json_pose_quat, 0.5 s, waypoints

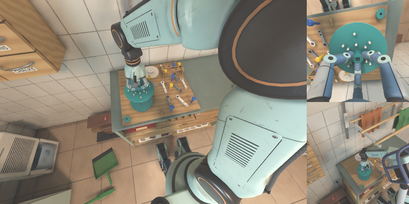R 400 185 172, -3 -1 -100, 63 78 -3, 22, tips 0 -19 146, 16 9 146, -17 9 146. Base. Camera 53 194 596, 48 -12 -87, -25 -97 0
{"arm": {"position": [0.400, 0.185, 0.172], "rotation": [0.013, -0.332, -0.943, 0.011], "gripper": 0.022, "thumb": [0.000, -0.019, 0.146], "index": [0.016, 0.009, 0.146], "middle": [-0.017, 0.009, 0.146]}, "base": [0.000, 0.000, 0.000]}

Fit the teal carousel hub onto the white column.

{"arm": {"position": [0.400, 0.185, 0.159], "gripper": 0.007, "thumb": [0.000, -0.005, 0.139], "index": [-0.003, -0.002, 0.135], "middle": [0.002, -0.001, 0.136]}}
